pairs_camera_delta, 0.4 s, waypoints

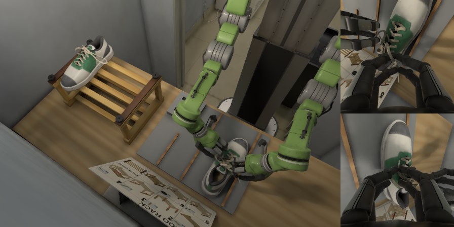R 189 154 955, 54 60 59, 69 8 -72, 0, tips 18 -4 144, 18 10 144, -18 8 147, -18 -24 146. L 250 213 892, -37 37 85, 90 38 22, 0, tips 18 2 143, 18 -9 144, -18 -5 142, -18 9 144. Base. Camera 1024, -4 -49 -87

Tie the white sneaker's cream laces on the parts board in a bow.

R: position x=+6 y=+6 z=+6 rotation rx=+0.0 ry=+0.1 rz=+0.0 thumb thumb_x=+0 thumb_y=+8 thumb_z=-4 index index_x=+0 index_y=-13 index_z=-6 middle middle_x=+0 middle_y=-1 middle_z=-1 ring ring_x=+0 ring_y=+0 ring_z=+0 | L: position x=+0 y=+0 z=+0 rotation rx=+0.0 ry=+0.1 rz=+0.1 thumb thumb_x=+0 thumb_y=-5 thumb_z=-2 index index_x=+0 index_y=+11 index_z=-5 middle middle_x=+0 middle_y=+10 middle_z=-4 ring ring_x=+0 ring_y=-15 ring_z=-8 | base forward=+0 left=+0 turn_left=+0.0
